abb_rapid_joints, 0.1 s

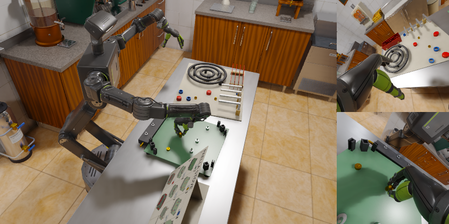R joints 95 37 -106 52 126 -109 -135, 495 -307 950, 0 -1 -100, -88 47 0, 7, tips 13 31 124, 24 55 126, 6 52 124, -10 40 61, -21 40 54. L joints 102 64 -63 116 82 -98 49, 438 276 1168, 0 0 -100, -100 0 0, 96, tips 15 12 123, 21 -106 124, 4 -106 125, -13 -107 122, -28 -104 102. Torso joints 411. Base. Camera 425 -1293 1948, 0 76 -65, 100 3 3
T_ROB_R: MoveAbsJ [94.6,36.7,-106.4,51.9,126.3,-109.3,-135.4], vmax, fine, tool0;
T_ROB_R: g_MoveTo 7.2;
T_ROB_R: Set_thumb [12.8,31.0,124.1];
T_ROB_R: Set_index [24.4,54.9,125.8];
T_ROB_R: Set_middle [5.5,51.5,124.2];
T_ROB_R: Set_ring [-9.8,40.4,60.5];
T_ROB_R: Set_little [-20.6,39.8,54.2];
T_ROB_L: MoveAbsJ [101.8,64.2,-63.1,116.5,81.9,-98.1,49.1], vmax, fine, tool0;
T_ROB_L: g_MoveTo 96.0;
T_ROB_L: Set_thumb [15.0,12.0,123.1];
T_ROB_L: Set_index [21.1,-105.6,124.2];
T_ROB_L: Set_middle [4.0,-106.2,125.3];
T_ROB_L: Set_ring [-12.6,-106.9,121.5];
T_ROB_L: Set_little [-28.2,-104.4,102.2];
Set_torso [411.0];
Set_base [0.0,0.0,0.0];

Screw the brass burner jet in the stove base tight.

T_ROB_R: MoveAbsJ [94.9,45.1,-104.8,59.2,132.8,-97.0,-113.3], vmax, fine, tool0;
T_ROB_R: g_MoveTo 0.0;
T_ROB_R: Set_thumb [17.2,47.0,119.1];
T_ROB_R: Set_index [21.4,44.4,121.8];
T_ROB_R: Set_middle [5.5,48.9,122.4];
T_ROB_R: Set_ring [-9.8,41.0,57.9];
T_ROB_R: Set_little [-20.6,39.8,52.4];
T_ROB_L: MoveAbsJ [101.8,64.3,-63.1,116.7,81.9,-98.1,49.2], vmax, fine, tool0;
Set_base [0.0,-0.1,0.0];
